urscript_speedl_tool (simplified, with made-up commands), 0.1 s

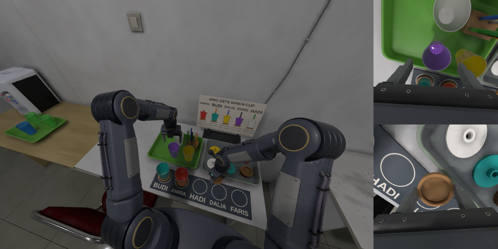R 172 718 302, 0 100 0, 82 0 57, 71. L -90 628 499, 0 100 -1, 100 0 -8, 91. Base. Camera 788, 0 70 72, 100 0 0

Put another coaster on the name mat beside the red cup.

right: speedl(in_tool([0.073, -0.189, 0.055, -0.01, -0.01, -0.30]), a=5)
right: rq_move(105)
left: speedl(in_tool([0.224, 0.016, 0.050, -0.02, -0.04, -0.33]), a=5)
left: rq_move(44)
set_base([0.000, 0.000, 0.00])
